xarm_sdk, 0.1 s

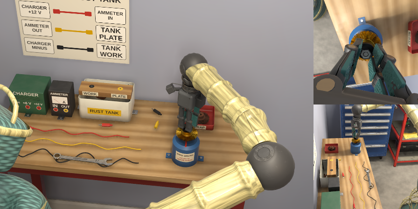R 683 -390 949, 0 1 -100, 92 -39 0, 24. Camera -654 -541 2111, 76 15 -63, 22 -98 3
arm.set_servo_cartesian([682.8, -389.9, 948.5, -179.9, -0.7, 67.1])
arm.set_gripper_position(180)

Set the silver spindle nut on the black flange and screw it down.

arm.set_servo_cartesian([682.6, -390.5, 948.7, -180.4, -0.5, 92.9])
